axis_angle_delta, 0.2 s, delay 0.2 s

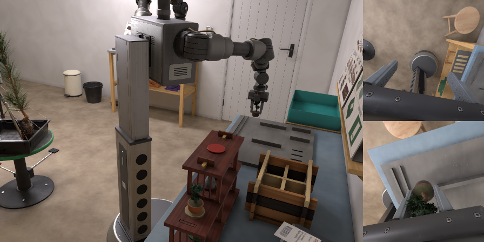R 614 -131 90, 0 0 -100, 55 -84 0, 43. L 360 361 424, 0 0 -100, 50 -87 0, 110. Base. Camera -647 -1294 732, 49 77 -40, 85 -52 4

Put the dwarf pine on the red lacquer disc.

right position: -1.9 -6.3 7.6; rotation: 0.01 0.04 1.00 12.7; gripper: 3.3
left position: -0.1 -0.1 0.0; rotation: 0.81 -0.59 0.00 0.1
base: 0.0 0.0 0.0
